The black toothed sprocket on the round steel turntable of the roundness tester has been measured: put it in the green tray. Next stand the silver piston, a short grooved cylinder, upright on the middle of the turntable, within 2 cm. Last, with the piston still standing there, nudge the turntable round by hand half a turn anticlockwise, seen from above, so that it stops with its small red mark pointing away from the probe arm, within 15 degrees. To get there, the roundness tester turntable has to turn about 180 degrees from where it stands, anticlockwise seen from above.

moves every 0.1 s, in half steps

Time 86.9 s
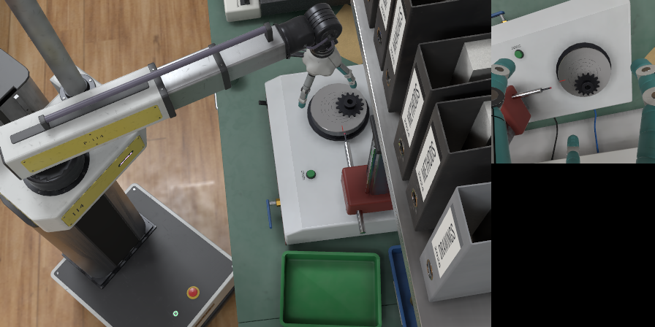C565 R511870470500600500564500577142t500418647i571541647m429541647e488809461

hold
R525500510500508500500t500504500i497498500m503498500
R564500523501520501500t500507500i494497500m506497500
R596500534501528501500t500510500i492495500m508495500
R603500536500530500500t500510500i491495500m509495500
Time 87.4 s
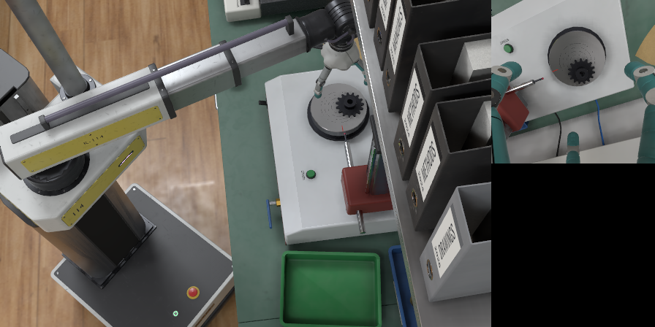C565 R525870475500600500574500567130t500427647i563537647m437537647e499809465

R575500526500522500500t500509500i491495500m509495500
R535498511t500507500i491495500m509495500
Rt500505500i491495500m509495500
R497498500t500505500i491495500m509495500
Rt500506500i491495500m509495500
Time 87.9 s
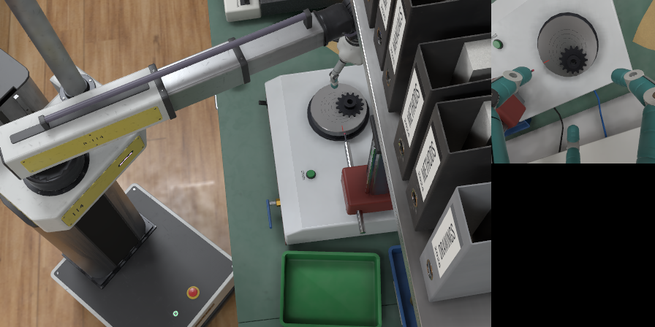C565 R532870477500600500579500561102t500438647i550529647m450529647e509809468

R500500500t500507500i491495500m509495500
Rt500508500i490494500m510494500
Rt500508500i490494500m510494500
R500508500t500508500i491495500m509495500e499508501
R500520500t500508500i496498500m504498500e499520501
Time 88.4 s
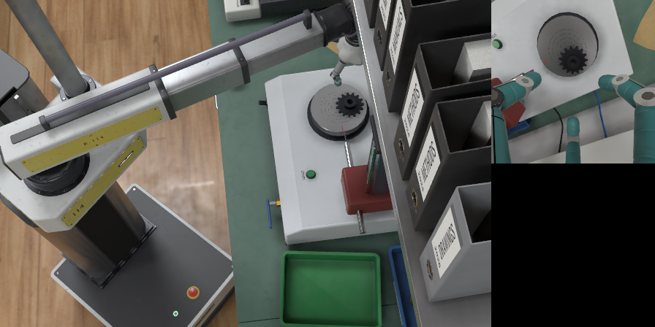C565 R532871477500600500579500562073t500450647i536521647m464521647e509809468

R500534500t500508500i497498500m503498500e499534501
R500544500e499542501
R500554500t500505500e499546501
R500560500t500502499i499499499m501499499e499546501
R500560500t500507499i491495498m509495498e500546500
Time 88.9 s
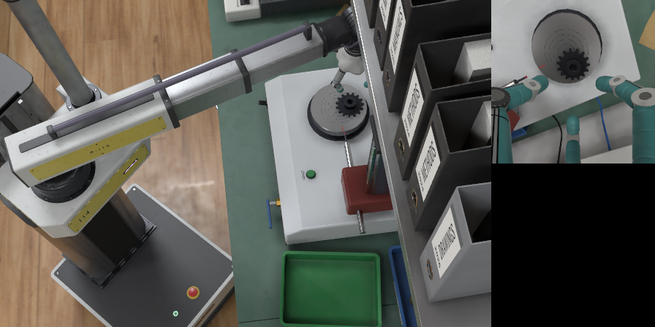C565 R532883477500600500579500562064t500458647i534519647m466519647e509820468

R500558500t500512497i484491495m516491495e500546500
R500560500t500502500i501501500m499501500e500546500
R499558499e500546500
R499560499e500546500
R500558500e500546500
